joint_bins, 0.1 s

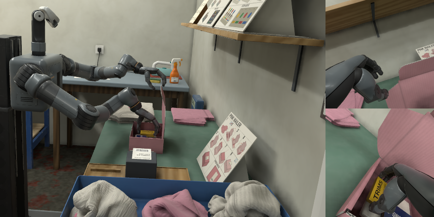R joints 58 24 -68 97 24 -84 79, 588 67 42, 3 -1 -100, 100 2 3, 70, tips 17 7 124, 28 92 124, 6 94 125, -16 88 121. L joints 36 68 -30 127 28 -57 80, 629 167 272, 47 -35 -81, -88 -15 -44, 40, tips 17 -19 124, 26 -75 125, 6 -75 124, -15 -75 121. Torso joints 586. Base. Camera 636 -1641 626, 1 97 -26, 100 1 8

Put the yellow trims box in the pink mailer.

129 129 126 127 129 129 130 146 128 128 128 128 128 128 128 128 128 128 128 128 128 128 128 128 128 128 128 106 128 128 128 128 128 128 128 128 128 128 128 128 128 128 128 128
